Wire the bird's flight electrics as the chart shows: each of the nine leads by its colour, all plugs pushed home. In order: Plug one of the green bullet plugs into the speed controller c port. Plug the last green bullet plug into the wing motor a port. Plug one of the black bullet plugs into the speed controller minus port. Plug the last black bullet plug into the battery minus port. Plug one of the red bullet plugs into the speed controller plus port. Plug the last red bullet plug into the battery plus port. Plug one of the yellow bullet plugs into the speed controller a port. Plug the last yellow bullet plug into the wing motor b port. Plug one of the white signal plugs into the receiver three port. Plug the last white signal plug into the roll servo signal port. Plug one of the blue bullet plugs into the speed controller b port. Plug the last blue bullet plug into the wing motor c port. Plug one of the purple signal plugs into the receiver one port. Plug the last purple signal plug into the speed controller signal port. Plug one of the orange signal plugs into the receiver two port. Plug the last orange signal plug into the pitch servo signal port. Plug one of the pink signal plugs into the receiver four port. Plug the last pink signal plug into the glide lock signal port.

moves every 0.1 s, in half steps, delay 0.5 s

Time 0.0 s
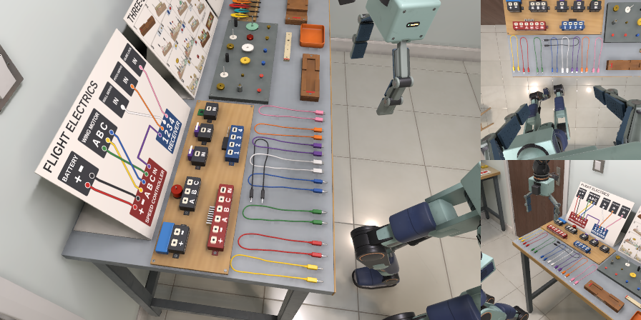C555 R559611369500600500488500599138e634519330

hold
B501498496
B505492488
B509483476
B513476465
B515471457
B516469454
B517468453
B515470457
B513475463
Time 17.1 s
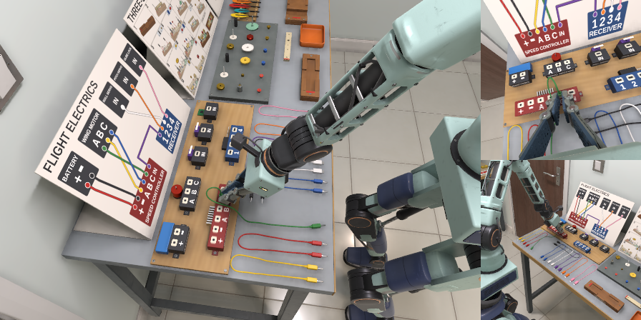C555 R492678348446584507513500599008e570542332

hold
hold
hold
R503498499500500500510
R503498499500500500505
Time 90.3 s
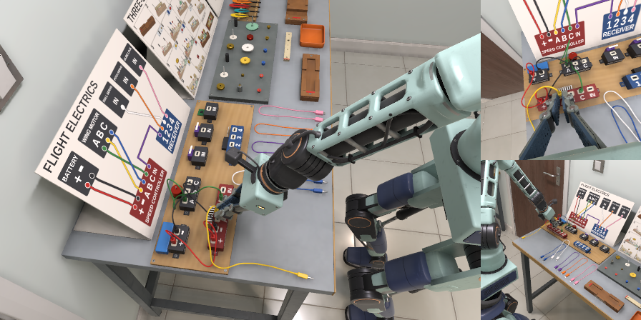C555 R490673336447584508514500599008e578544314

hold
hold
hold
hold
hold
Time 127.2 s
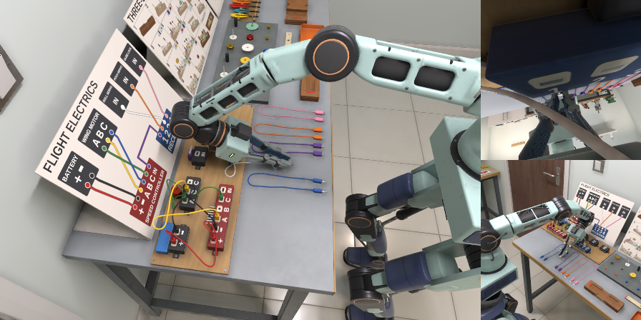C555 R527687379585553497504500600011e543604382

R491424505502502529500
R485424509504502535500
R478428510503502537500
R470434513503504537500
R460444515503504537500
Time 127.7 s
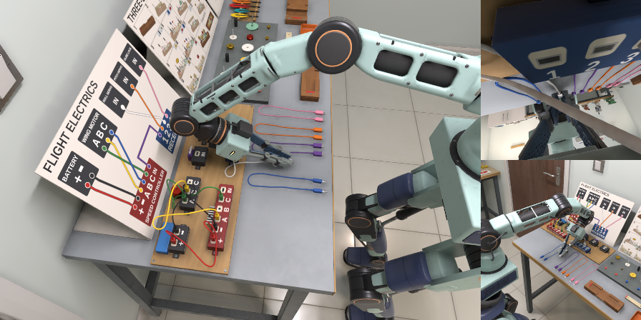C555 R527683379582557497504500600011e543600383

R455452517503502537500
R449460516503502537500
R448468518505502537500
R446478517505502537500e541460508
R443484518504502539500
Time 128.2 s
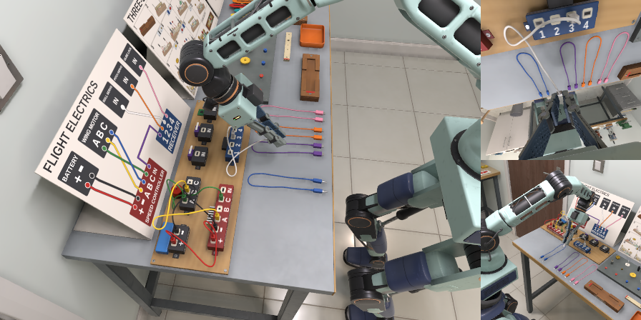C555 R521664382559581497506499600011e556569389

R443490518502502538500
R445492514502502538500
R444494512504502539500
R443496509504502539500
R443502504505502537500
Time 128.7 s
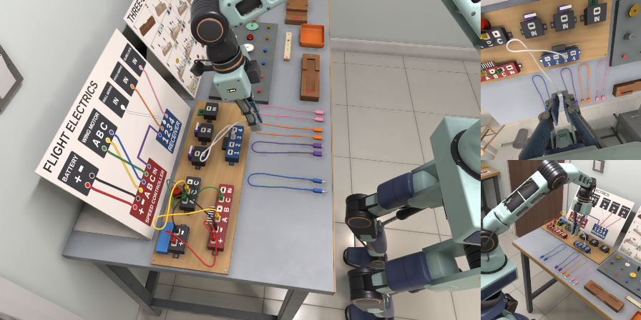C555 R507655386528596500508498600011e567554390

R442506502505502537500
R443514496504502539500
R447522491504502539500
R453534483504502539500
R465546475505502537500
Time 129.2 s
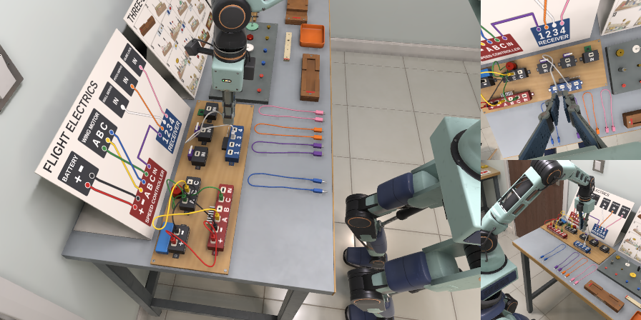C555 R491654389492600503511498599011e576546391

R479560473504500530500
R490566478502500519500
R497560488500500509500
R501548494
R503526499
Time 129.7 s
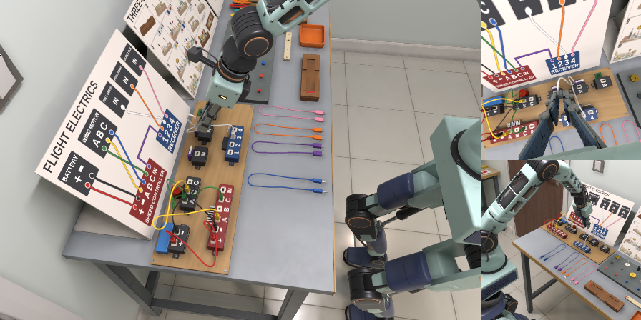C555 R477660387458590507514499599011e577543387

hold
hold
hold
hold
hold
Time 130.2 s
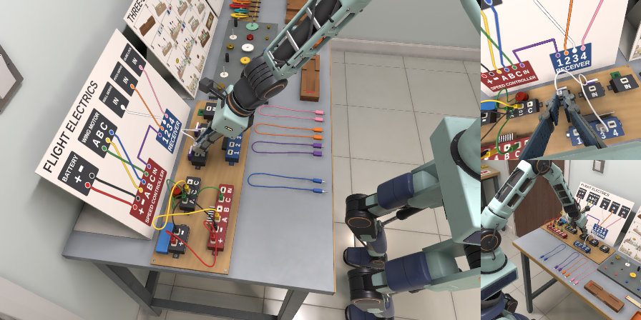C555 R475674383447584507513500599011e566546370

R500502500
hold
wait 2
R501504498
R502506496
R501508498
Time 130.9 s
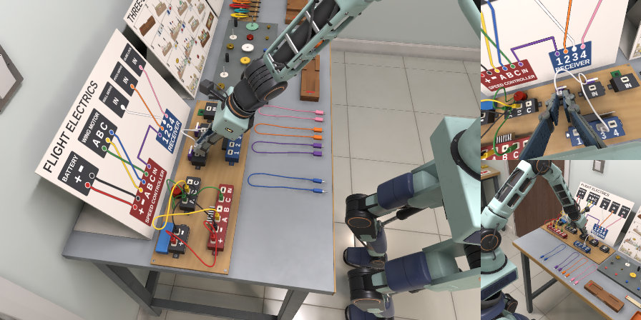C555 R475675383447584507514500599011e565546369

R500508500
R500508500
R500510500
R500514500
R500516500
R500518500
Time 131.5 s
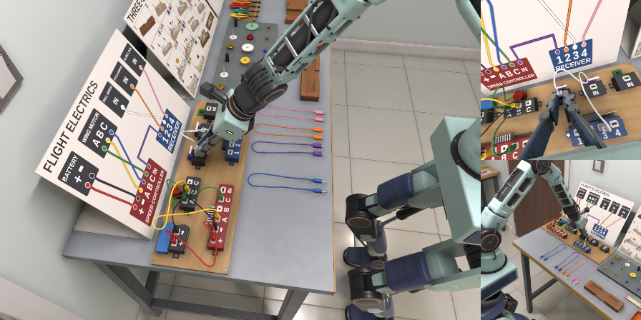C555 R475676382447584507514500599011e564547368

R500520500
hold
hold
R502508501
R502504501
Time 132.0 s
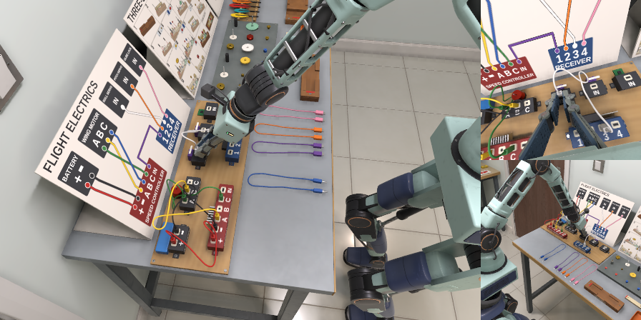C555 R475678382446584507514500599011e563548366

R502502501
R500500500
hold
hold
R502500501500500500510
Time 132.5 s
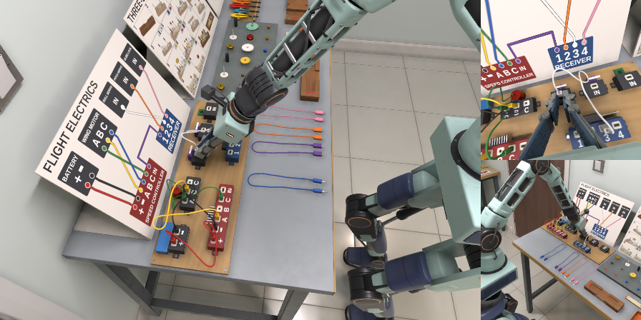C555 R475678382446584507514500599011e562548366

R502500501500500500504
hold
hold
hold
hold
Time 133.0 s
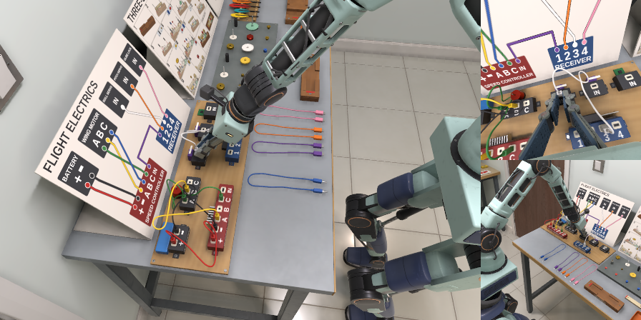C555 R475678382447584507514500599011e563548367

R501498498
R503490499
R505480498
R509470500
R512460497501500498509
R520450496500500496500
R528448493498502486500e556476570
R535454492496502476500e552488583
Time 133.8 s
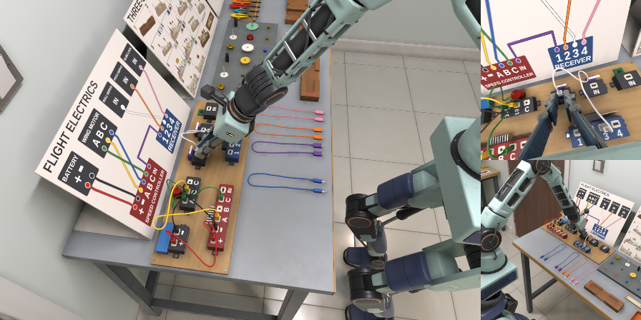C555 R476678382447584507514500599015e563547367

R539460487495500469500e538496566
R547468480492500465500
R552476478491500463500
R556482479492500461500
R557488478493502462500
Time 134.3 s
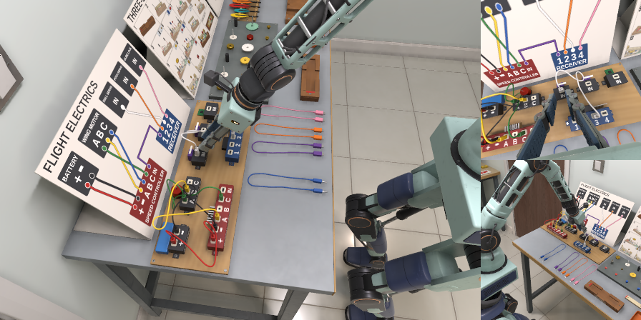C555 R480666381451587508514499599024e574541375

R558492478493502462500
R559496477491500463500
R558502478491500463500
R556506479493502462500
R557508478493502462500e467532509
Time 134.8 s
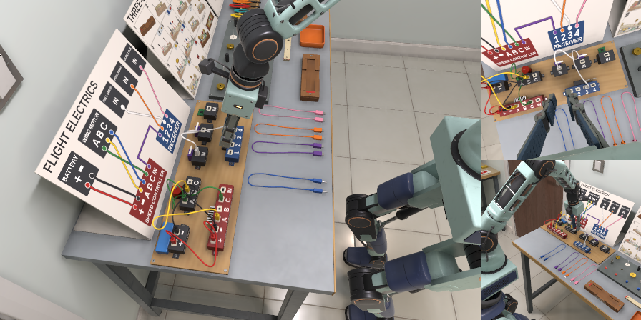C555 R493658377480598503515500599024e580540385

R558510478493502462500e467534509
R558514480493500462500e466536506
R554518479494500464500e463540505
R556522479494502464500
R556524479493502462500
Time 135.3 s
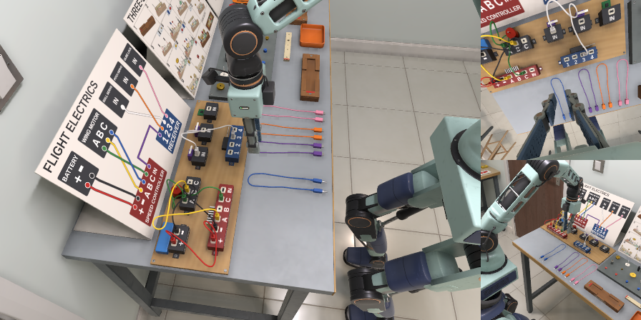C555 R509657371515599496516501599024e575544386

R556530479493502462500
R551534480494500464500
R550540481494500464500
R545546483493502464500
R539552487493502464500
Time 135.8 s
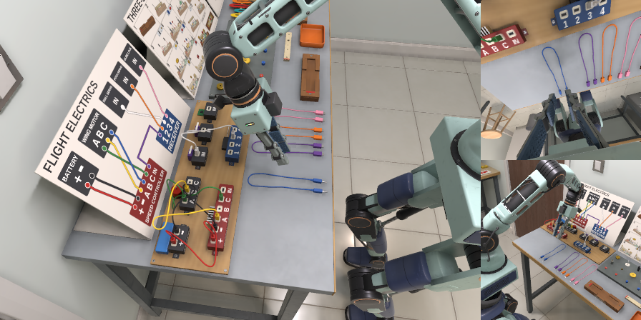C555 R525661365547588491518501598024e566554388

R528554491494500471500
R517550492497500483500
R509538495499500493500e488542503
R504518500501500498500
hold
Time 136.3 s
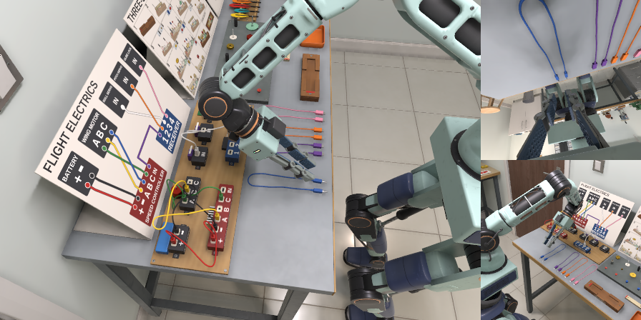C555 R539671360574565485519500598024e554571389

R500500500
hold
R500504500500498500492
R503512499499494502500
R505520498499492502500
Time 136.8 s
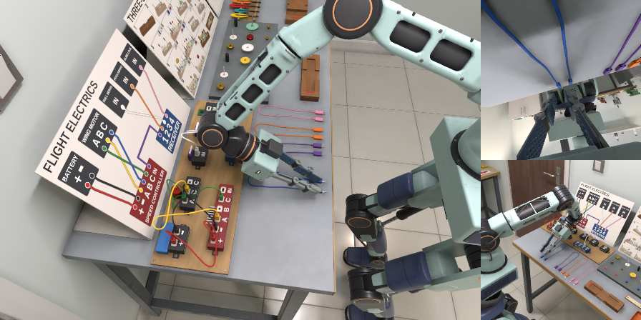C555 R544681359584552483519500598024e548586388

R505520498
R503518499500498500500
R500514500
R500508500
R500504500
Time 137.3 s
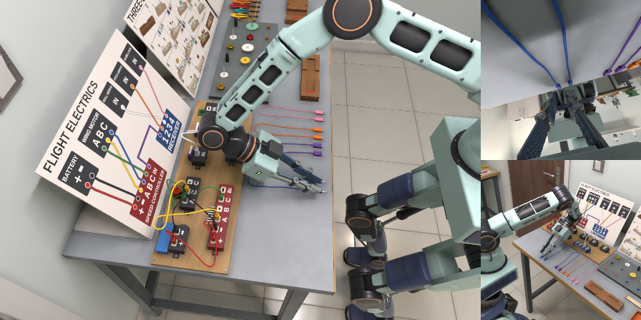C555 R544683359583553485517500598018e548587388

R500502500500500500492
R500502500500500500492
R500502500500500500492
R501502498500500500490
hold
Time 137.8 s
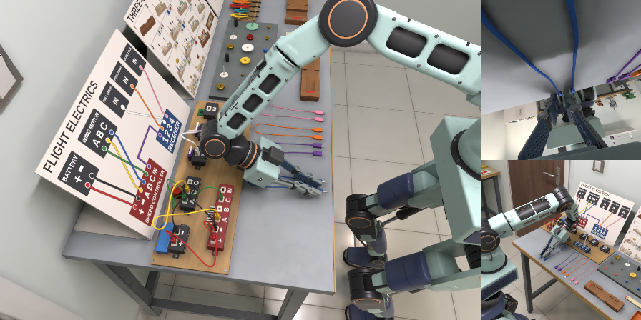C555 R544687359584553487515500599016e547589387

hold
hold
hold
R493476497502500510500
R483452494504500520500
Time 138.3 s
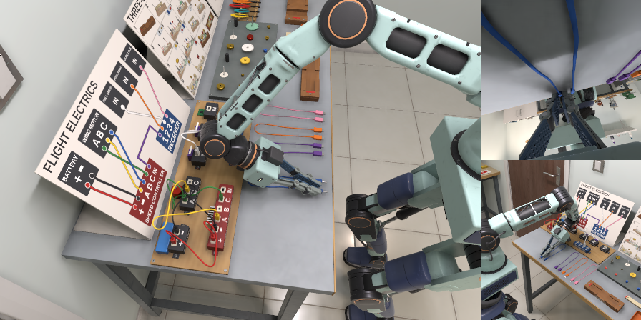C555 R544687359584553487515500599008e547590387

R474444495504500528500
R466450493503500532500
R460456491504500535500
R458460487506500536500e538428493
R456464486506500536500e538436493
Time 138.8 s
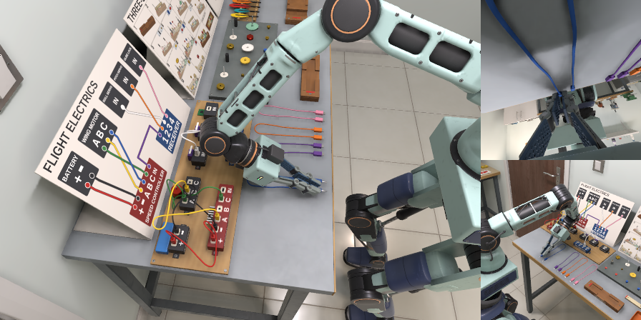C555 R543684358581557488515500599008e547587387

R457470489504500535500
R457474489504500535500
R456476486506500536500
R456478486506500536500
R456480486506500536500
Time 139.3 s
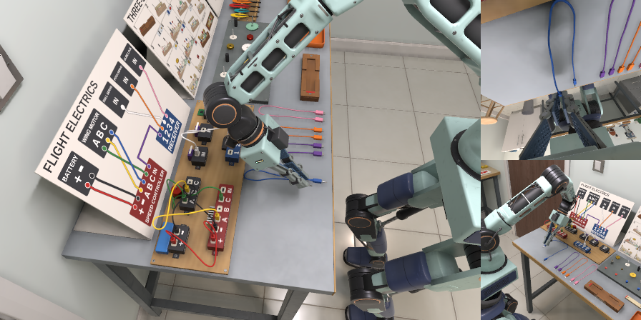C555 R533671355559580491515500599008e557564386

R455484488506500536500
R456488486506500536500
R456490486505500537500
R458492487505500537500
R456494486506500536500
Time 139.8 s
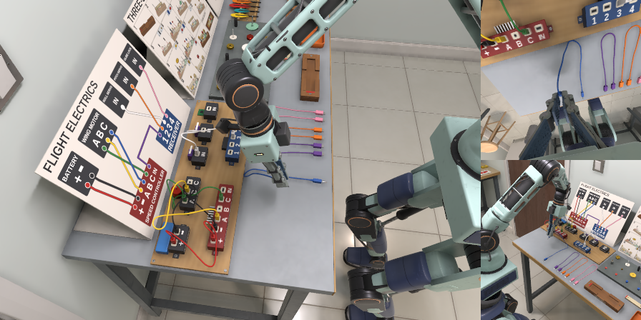C555 R521664352529596495514500599008e567549382

R456498486506500536500
R456502486506500536500
R457504489507500538500e512482455
R457510489507500538500
R460516486506500536500
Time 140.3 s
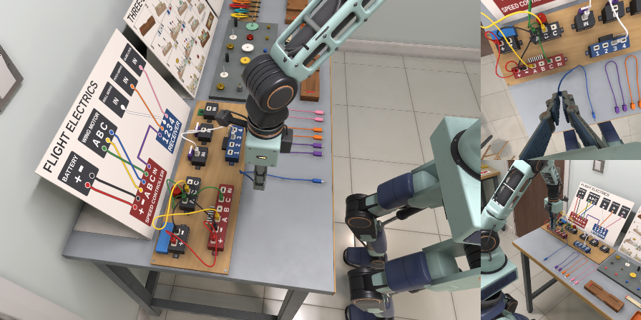C555 R509662348495600500514500599008e576539375

R470516488505500527500
R482514492503500517500e494502427
R491518500504500511500e490506460
R493522501504500511500e483512499
R486518496500500513500e477516522
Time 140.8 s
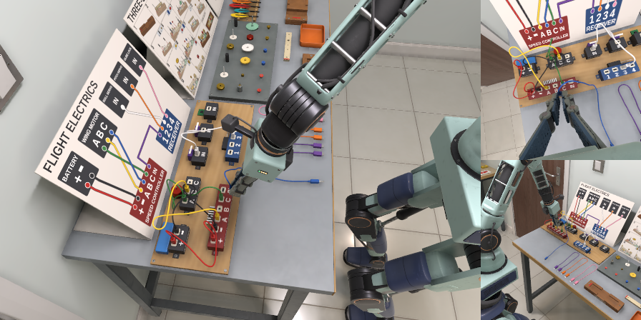C555 R497663345462592505514500599008e579534363

R484524492
R487530494
R495520497
hold
R500498500
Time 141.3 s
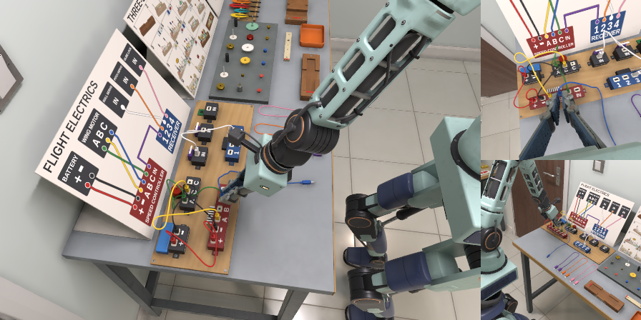C555 R493668343449586508514499599008e576535350

hold
R500500500
R502502501501500503500
R502504501
R502506501
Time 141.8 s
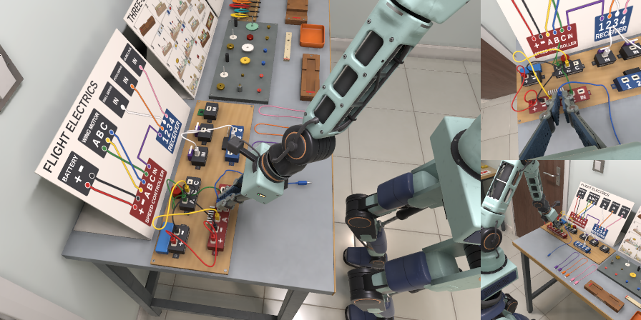C555 R491673342447585507514500599008e571539353

R501508498
R501510498
R500510500
R499510502
R499514502
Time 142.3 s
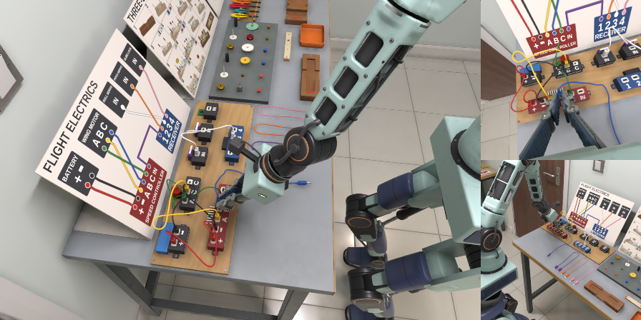C555 R491674342446584508514500599008e570539354

R500516500
R500516500
R500516500
R499520502
R499524502
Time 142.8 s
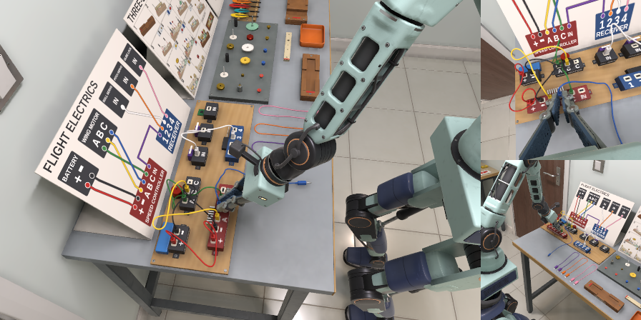C555 R491676342446584508514500599008e569541356

R502526501
hold
hold
hold
hold
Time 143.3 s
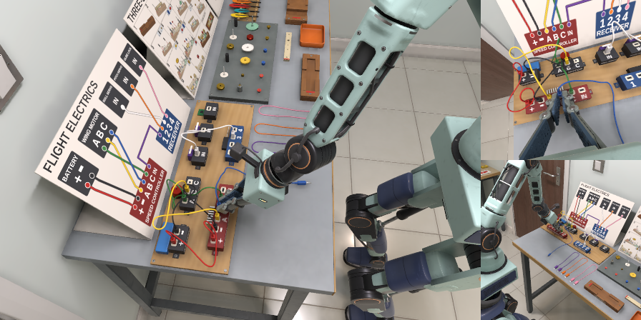C555 R491678342445583508514500599008e567542357

hold
R502510501
R502504501
R502500501
R502496501
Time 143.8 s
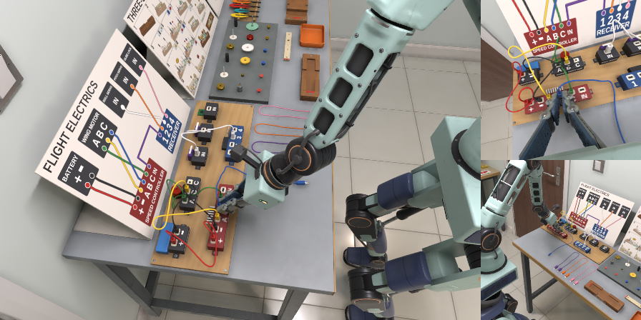C555 R491678342444583508514500599008e566543358

hold
hold
R502496501501500498510
R502496501501500498505
R502496501500500500500
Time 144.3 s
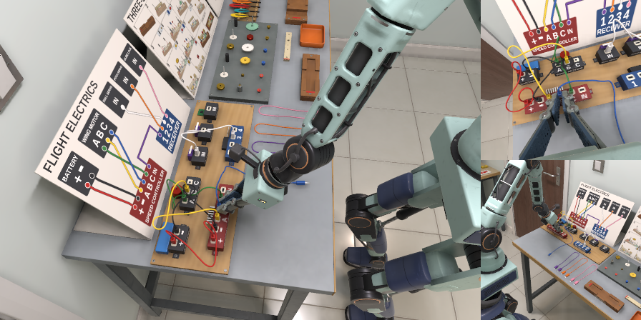C555 R491678342446584508514500599008e567543357

hold
hold
R501502498
hold
R503496499
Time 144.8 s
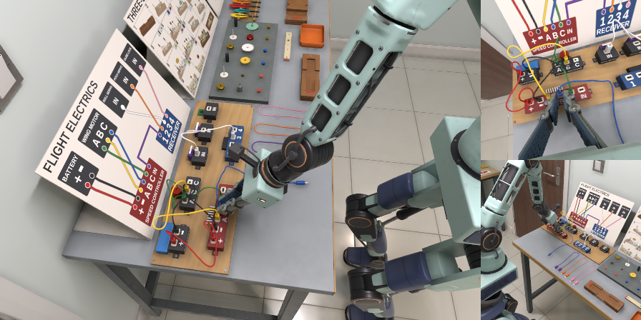C555 R491678342447584508514500599013e567542356

R504486500
R507474499
R511466501501500498511e532474478
R517466506501500494500e540470466
R521468507499500488500e539472467
R517476510500500487500e528480487
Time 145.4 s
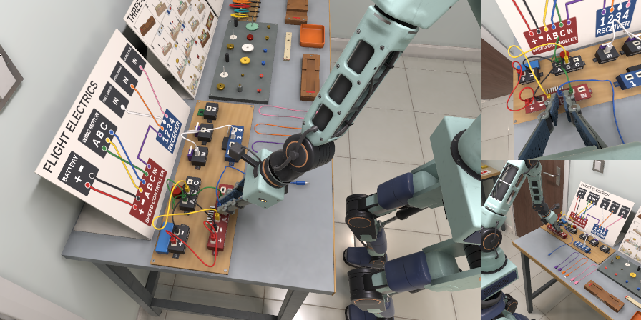C555 R492677342447584508514500599013e567542356

R513486510500500487500e515490507
R513496506498500486500e504498524
R513498506499500484500e499502541
R516496508498500481500e497504554
R523494513497498474500e495510568
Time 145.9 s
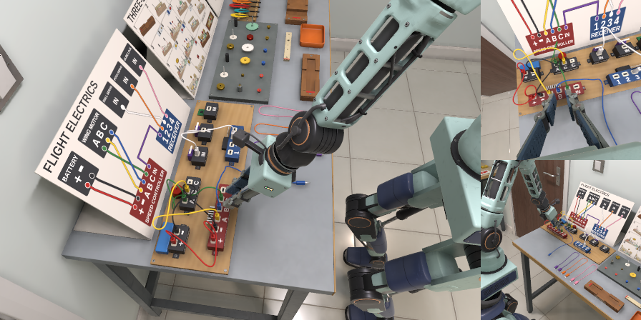C555 R496668343451587507514499599024e576535351

R528494515497498468500e491516571
R530496516496498465500
R532500517494498464500
R529502518494500464500
R529502518494500464500
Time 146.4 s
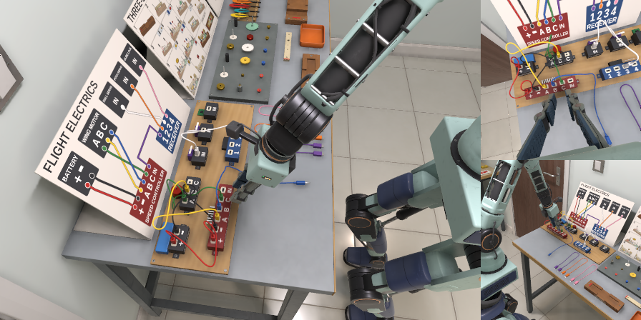C555 R500666345465594506514499599024e578534358

R529504518496498465500
R531506519496498465500
R531508519497500463500
R531508519497500463500
R529510518496498465500
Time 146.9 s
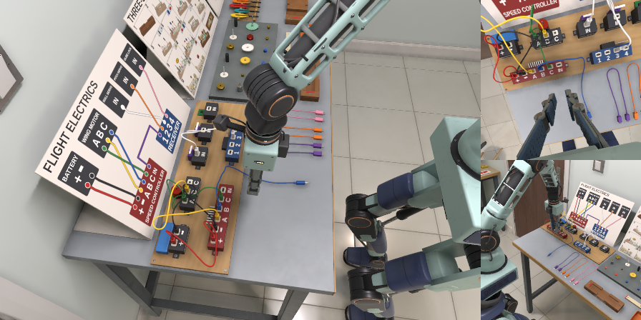C555 R508665350497600502512498599024e574540373

R529512518496498465500
R530514516496500465500
R530516516498500466500
R529516518499498464500e461564508
R528518515496498465500
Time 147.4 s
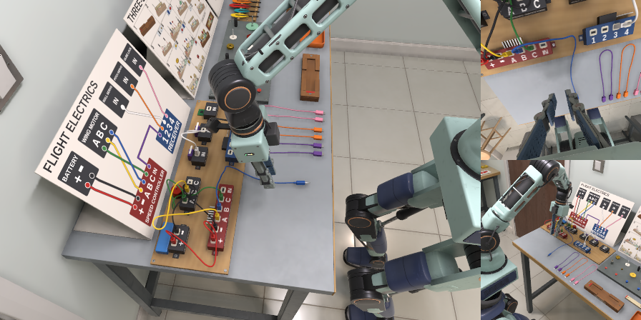C555 R516667355530595498510499599024e565550379

R530522516496498465500
R530524516496498465500
R526526514497500463500
R523530513498500466500
R517534510498498475500
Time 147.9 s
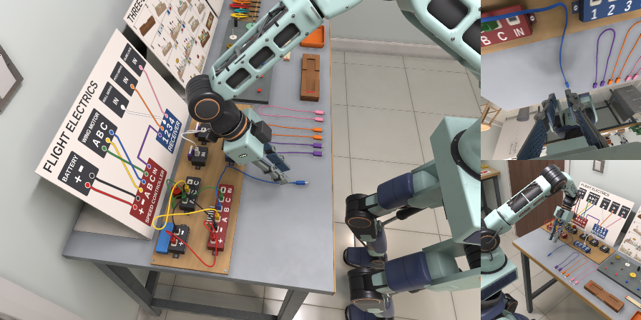C555 R524671360560580496508499600024e555565382

R512532508499498484500
R507520503
hold
hold
hold
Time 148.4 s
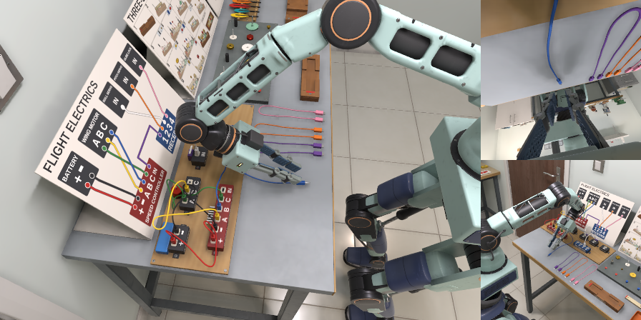C555 R531678364582557494508500600024e545586382

hold
R502500501500500500494
R504508500500496500500
R507518499500490500500
R508520497
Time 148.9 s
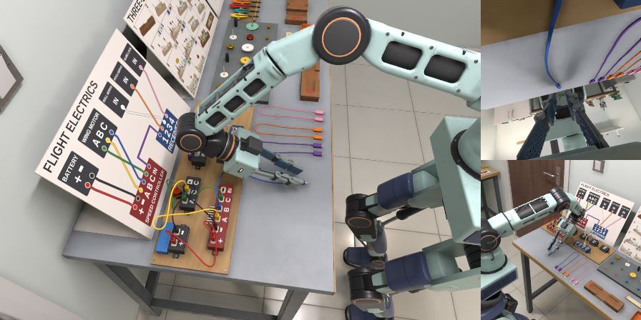C555 R533681364585553494507500600024e543593381

R503518497499496502500
R502514501
R500510500
R500506500
hold
R500500500500500500482
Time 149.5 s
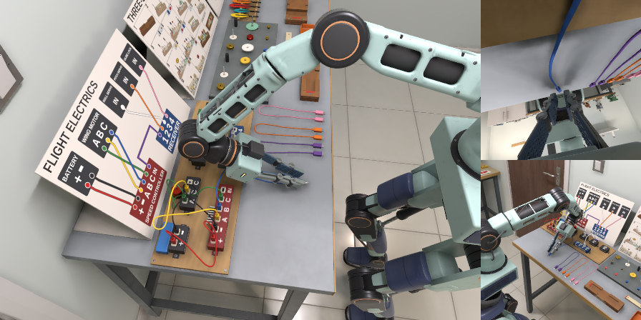C555 R534684364585553498502500600018e543594379

hold
hold
hold
hold
hold
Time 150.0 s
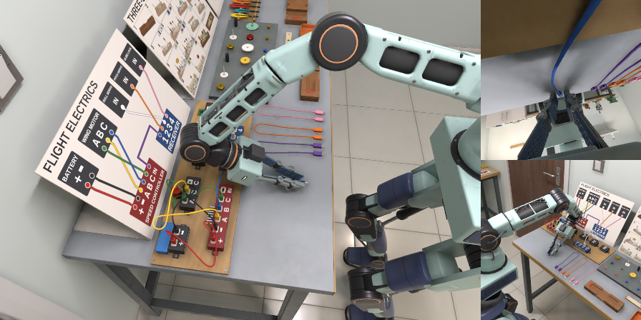C555 R534687364585553499502500600018e543595379

hold
hold
R498472499499500506500
R495442497500500513500e522428515
R487424494502502525500e534402518
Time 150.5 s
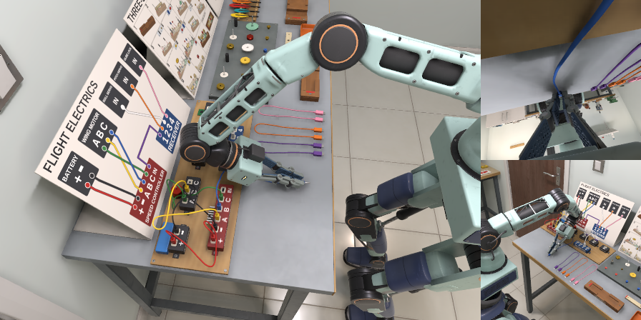C555 R534687364585553499502500600008e543595379

R477422492503504532500e542392513
R467428489504504535500e545400503
R460436486504502535500
R452446484502502534500
R446454484502502534500
R444464483502502534500
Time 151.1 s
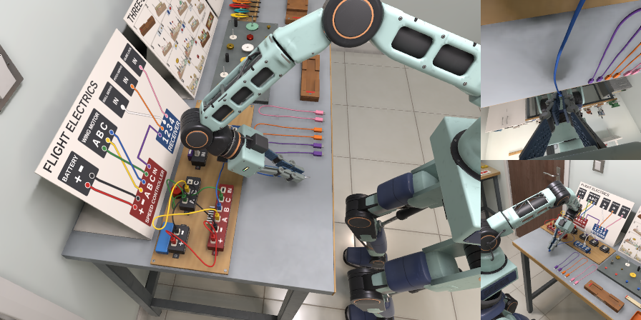C555 R533677363578562499502500600008e547582382

R442470482504502535500
R442476482503502537500
R440480481503502537500
R441484484501502536500
R439488485501502536500e525472494
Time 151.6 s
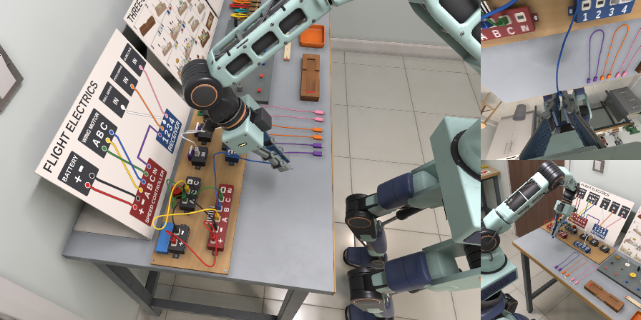C555 R521660359554584499505498600008e558559380

R440490486503502537500e522474495
R440492488503502537500
R441496490503502537500
R439500494503502537500
R439500498503502537500
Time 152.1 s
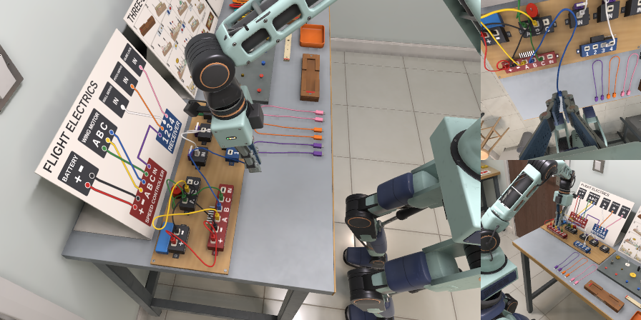C555 R505654354523597501507497600008e566548376

R441504504503502537500
R443512513503502537500
R448522522505502537500
R459534532505502537500
R472548536503502537500
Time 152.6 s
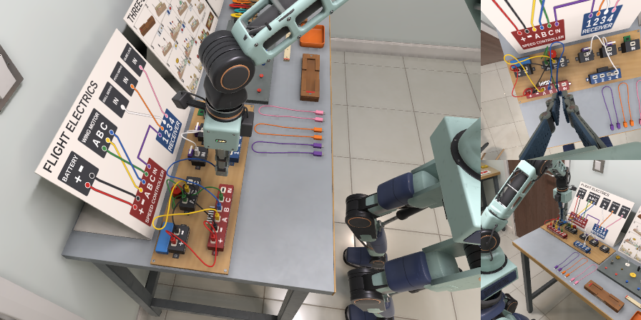C555 R489652351490599503510498599008e570543374

R488560530502502525500
R497568521500502513500
R500560513
R501544507502500501500
R502524505
